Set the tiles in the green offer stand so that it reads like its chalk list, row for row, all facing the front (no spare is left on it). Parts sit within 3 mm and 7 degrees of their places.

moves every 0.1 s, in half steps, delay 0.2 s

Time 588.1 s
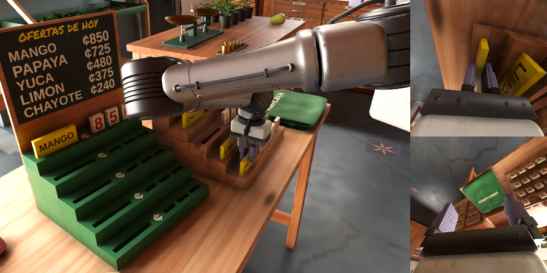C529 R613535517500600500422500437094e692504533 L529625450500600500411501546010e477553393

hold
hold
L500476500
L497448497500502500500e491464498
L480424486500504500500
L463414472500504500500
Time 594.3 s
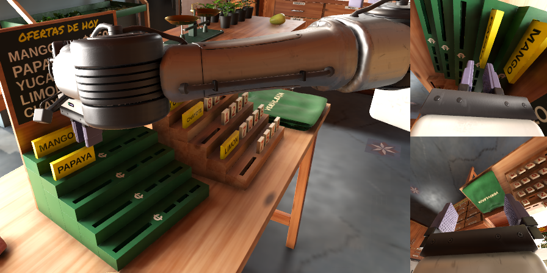C529 R613535517500600500422500437094e692504533 L441592420500600500418499558022e476530347

L587482566500496498500e490494537
L587486568500496498500e487494544
L585490569500496498500e489496552
L585494569500496500500e489498560
L583498569500496500500e490500566
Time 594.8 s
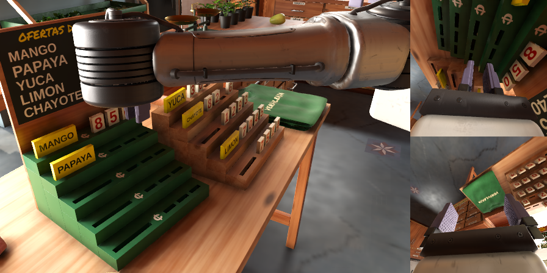C529 R613536517500600500422500437094e692504533 L464587439500600500416500554022e473528358

L584502571500496498500e494500573
L584504571502496498500e495500579
L584506571502496500500
L584508571
L584510571500498500500
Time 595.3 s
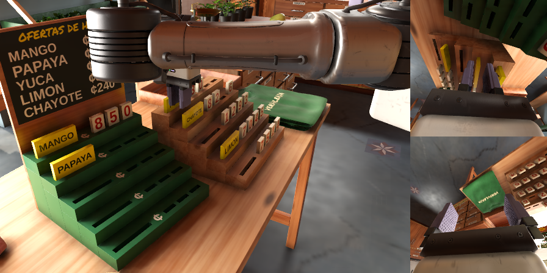C529 R613535517500600500422500437094e692503533 L488588458500600500414500550022e472529379

L582510572e516504597
L580514572500496500500e522506598
L580516572e528512596
L580518574e534516595
L580520572500498498500e540518594
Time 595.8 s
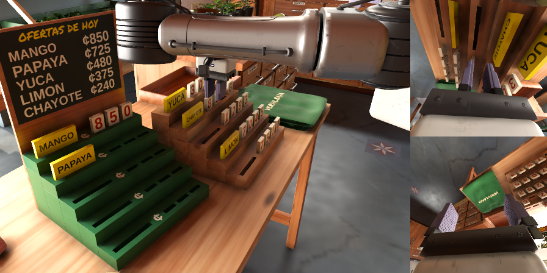C529 R613535517500600500422500437094e692503533 L510591478499600500412500548022e477531405

L578522573e546514592
L576524573502498500500
L576524575
L576524571
L568522563
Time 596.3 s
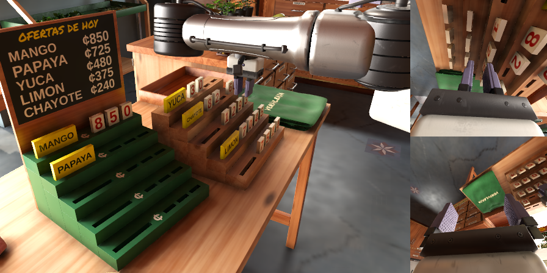C529 R613535517500600500422500437094e692504533 L532598499500600500412500547022e490536430

L554518549
L533520529
L515522513
L505516503500498500500e508502506
hold
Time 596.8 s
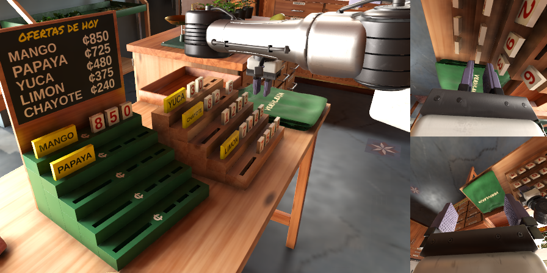C529 R613535517500600500422500437094e692504533 L544603510500600500412500547022e501541442

hold
hold
L500524498500502500500
L498548500
L500556500
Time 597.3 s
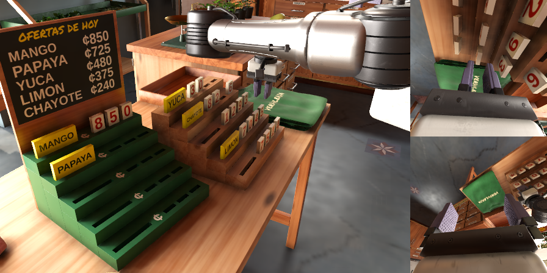C529 R613535517500600500422500437094e692504533 L544606510500600500411500546022e501542443

L500550500500500500478
L500532500
L500516500
hold
hold
